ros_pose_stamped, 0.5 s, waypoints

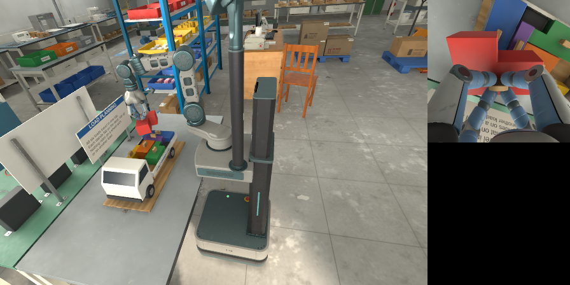R 502 -3 260, 1 -1 -100, 34 94 0, 16, tips 0 -18 155, 18 0 156, 0 17 156, -17 0 155. Base. Camera -178 913 848, 23 -76 -61, -97 -23 -8
pose: {position: {x: 0.5023, y: -0.0027, z: 0.2604}, orientation: {x: 0.171, y: 0.985, z: -0.002, w: 0.006}}
gripper: {position: 0.0155}
thumb: {thumb_x: 0.0000, thumb_y: -0.0178, thumb_z: 0.1551}
index: {index_x: 0.0178, index_y: 0.0000, index_z: 0.1555}
middle: {middle_x: 0.0000, middle_y: 0.0167, middle_z: 0.1559}
ring: {ring_x: -0.0168, ring_y: 0.0000, ring_z: 0.1555}
base: {forward: 0.0000, left: 0.0000, turn_left: 0.000}

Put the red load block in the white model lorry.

pose: {position: {x: 0.4576, y: 0.1275, z: 0.2623}, orientation: {x: -0.205, y: 0.979, z: -0.001, w: 0.002}}
gripper: {position: 0.0008}
thumb: {thumb_x: 0.0000, thumb_y: -0.0006, thumb_z: 0.1451}
index: {index_x: -0.0110, index_y: 0.0000, index_z: 0.1361}
middle: {middle_x: 0.0000, middle_y: -0.0135, middle_z: 0.1354}
ring: {ring_x: 0.0126, ring_y: 0.0000, ring_z: 0.1354}
